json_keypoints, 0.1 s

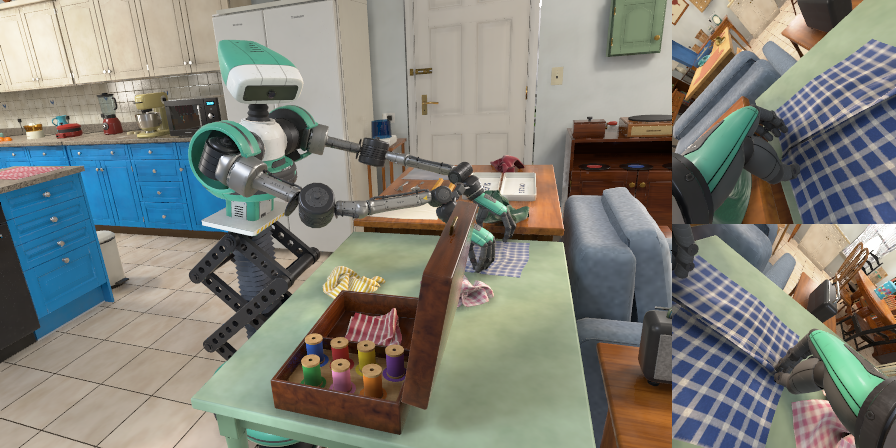R 712 -44 15, 0 0 -100, 100 -7 0, 0, tips 14 37 125, 21 49 125, 4 50 125, -13 47 122, -28 49 109. L 735 162 23, 0 0 -100, -100 9 0, 54, tips 15 -13 125, 21 -81 125, 4 -82 125, -12 -81 121, -28 -83 109. Base. Camera 812 -1269 564, -37 87 -32, 93 36 -9
{"right": {"points": [711.5, -43.1, 135.4, 701.7, -43.0, 15.4, 721.6, -44.4, 15.4], "thumb": [14.2, 37.1, 125.1], "index": [20.8, 49.3, 125.3], "middle": [4.5, 50.2, 125.1], "ring": [-12.7, 47.0, 121.8], "little": [-28.0, 48.7, 109.4]}, "left": {"points": [735.1, 162.2, 143.1, 698.3, 164.9, 23.1, 771.8, 158.5, 23.1], "thumb": [14.9, -12.7, 124.7], "index": [21.0, -81.1, 125.4], "middle": [3.9, -81.8, 125.1], "ring": [-12.3, -81.3, 121.4], "little": [-27.7, -82.8, 109.1]}, "base": [0.0, 0.0, 0.000]}

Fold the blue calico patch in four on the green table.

{"right": {"points": [711.9, -44.3, 130.3, 701.9, -44.4, 10.3, 721.8, -45.8, 10.3], "thumb": [16.5, 52.0, 120.3], "index": [20.0, 41.9, 122.5], "middle": [4.6, 47.9, 124.0], "ring": [-12.7, 46.9, 121.8], "little": [-27.9, 48.7, 109.4]}, "left": {"points": [735.4, 161.6, 134.4, 701.3, 164.9, 14.1, 771.4, 159.1, 14.6], "thumb": [15.5, -15.6, 124.2], "index": [21.0, -79.6, 125.3], "middle": [3.9, -80.8, 125.6], "ring": [-12.3, -80.2, 121.4], "little": [-27.9, -81.6, 109.1]}, "base": [0.0, -0.1, 0.000]}
